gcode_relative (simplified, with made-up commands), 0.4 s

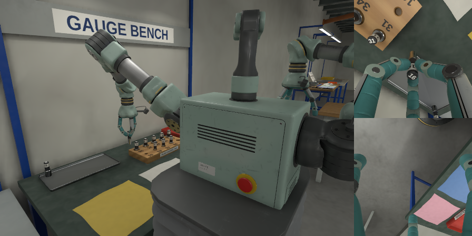R 453 -21 1181, 0 0 -100, 0 100 0, 142, tips 0 -82 147, 71 41 147, -71 41 147. L 114 621 1022, 0 0 -100, -27 -96 0, 9, tips 0 12 145, 11 -6 146, -12 -7 146. Base. Camera -481 -213 1372, 73 63 -26, 65 -76 0

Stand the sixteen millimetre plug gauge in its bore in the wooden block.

T2 G91 G1 X53.1 Y-20.7 Z-10.8 A0.0 B0.0 C0.0 S12.3
